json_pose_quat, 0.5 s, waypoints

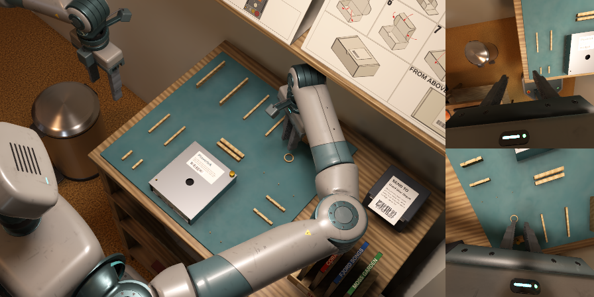R 689 -154 71, -2 1 -100, 42 91 0, 22. L 437 250 185, 0 0 -100, 0 -100 0, 72. Base. Camera -27 -510 1331, 40 32 -86, 67 -74 3
{"right": {"position": [0.689, -0.154, 0.071], "rotation": [0.009, -0.217, -0.976, -0.002], "gripper": 0.022}, "left": {"position": [0.437, 0.250, 0.185], "rotation": [0.000, 1.000, 0.001, -0.002], "gripper": 0.072}, "base": [0.000, 0.000, 0.000]}

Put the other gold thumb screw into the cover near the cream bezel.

{"right": {"position": [0.760, -0.173, 0.057], "rotation": [-0.001, -0.373, -0.928, 0.000]}, "left": {"position": [0.438, 0.250, 0.186]}, "base": [0.000, 0.000, 0.001]}
